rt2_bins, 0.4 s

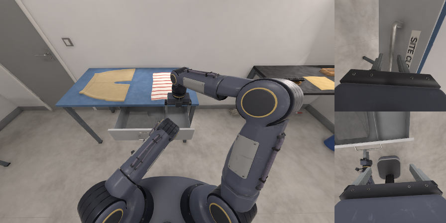R 481 -62 446, 0 0 -100, 0 -100 0, 110. L 476 146 89, 84 0 -55, 55 0 84, 40. Base. Camera 52 -1 929, 66 -1 -75, -1 -100 0

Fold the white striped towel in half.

0 128 128 128 128 128 128 0 109 129 141 128 147 128 163 128 128 128
